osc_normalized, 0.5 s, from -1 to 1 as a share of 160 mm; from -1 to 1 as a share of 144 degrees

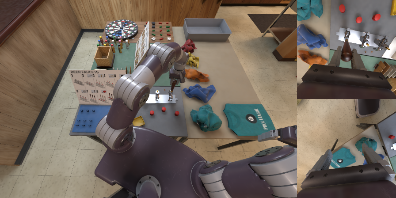R 322 -434 360, 0 0 -100, 0 100 0, 94. L 554 84 240, 1 0 -100, -41 91 -1, 33. Base. Head 25 60. Camera 3 26 921, 45 21 -87, 42 -91 0

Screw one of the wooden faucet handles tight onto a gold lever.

[0.000, 0.000, 0.000, 0.000, 0.000, 0.000, -1.00, 0.001, 0.003, -0.003, 0.002, 0.000, -0.203, 0.41, 0.000, 0.000, 0.000, 0.000, 0.000]
